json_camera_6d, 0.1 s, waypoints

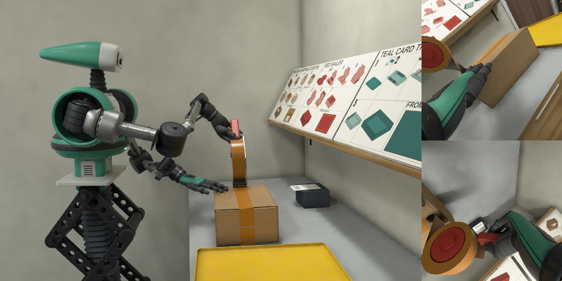R 108 -1 1461, 77 50 -39, 14 47 87, 17, tips 15 27 125, 21 57 125, 4 60 125, -12 56 122, -29 57 109. L -28 249 1367, 37 93 0, -85 34 41, 33, tips 55 -104 74, 27 -147 92, 4 -157 95, -18 -148 93, -40 -124 84. Base. Camera 503, -6 -99 -14
{"right": {"position": [0.108, -0.001, 1.461], "rotation": [-0.619, 0.729, -0.293, 0.139, 0.468, 0.873], "gripper": 0.017, "thumb": [0.015, 0.027, 0.125], "index": [0.021, 0.057, 0.125], "middle": [0.004, 0.060, 0.125], "ring": [-0.012, 0.056, 0.122], "little": [-0.029, 0.057, 0.109]}, "left": {"position": [-0.028, 0.249, 1.367], "rotation": [-0.377, 0.155, -0.913, -0.847, 0.341, 0.408], "gripper": 0.033, "thumb": [0.055, -0.104, 0.074], "index": [0.027, -0.147, 0.092], "middle": [0.004, -0.157, 0.095], "ring": [-0.018, -0.148, 0.093], "little": [-0.040, -0.124, 0.084]}, "base": [0.000, 0.000, 0.000]}

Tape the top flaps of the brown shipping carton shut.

{"right": {"position": [0.110, 0.000, 1.467], "rotation": [-0.617, 0.734, -0.284, 0.138, 0.456, 0.879], "gripper": 0.002, "thumb": [0.025, 0.062, 0.111], "index": [0.020, 0.047, 0.122], "middle": [0.004, 0.057, 0.124], "ring": [-0.012, 0.055, 0.122], "little": [-0.026, 0.052, 0.107]}, "left": {"position": [-0.031, 0.256, 1.370], "rotation": [-0.379, 0.153, -0.913, -0.860, 0.305, 0.409], "gripper": 0.018, "thumb": [0.057, -0.103, 0.075], "index": [0.027, -0.141, 0.099], "middle": [0.006, -0.151, 0.102], "ring": [-0.017, -0.144, 0.099], "little": [-0.039, -0.122, 0.087]}, "base": [0.000, 0.000, 0.000]}
